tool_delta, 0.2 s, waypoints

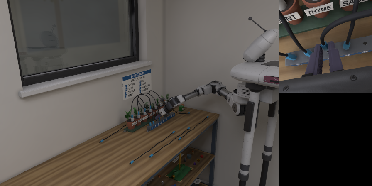R 122 724 1736, -55 71 43, 62 1 78, 13. Base. Camera 1660, -1 28 96, 100 3 0

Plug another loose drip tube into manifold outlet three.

R500500500500500500487 B500500500
